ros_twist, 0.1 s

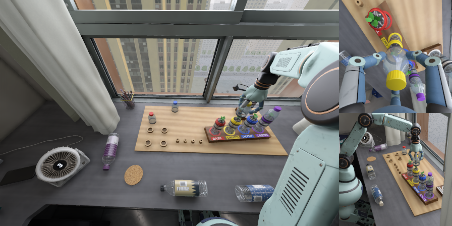R 488 -185 247, 0 0 -100, 58 -81 0, 51, tips 0 -33 146, 30 17 146, -29 17 146. Base. Camera 55 212 691, 67 1 -74, 2 -100 0

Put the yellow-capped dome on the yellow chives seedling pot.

twist: {linear: {x: 0.000, y: 0.000, z: -0.080}, angular: {x: 0.00, y: 0.00, z: 0.00}}
gripper: {position: 0.037}
thumb: {thumb_x: 0.000, thumb_y: 0.000, thumb_z: 0.000}
index: {index_x: 0.000, index_y: 0.000, index_z: 0.000}
middle: {middle_x: 0.000, middle_y: 0.000, middle_z: 0.000}
cmd_vel: {linear: {x: 0.000, y: 0.000}, angular: {z: 0.00}}
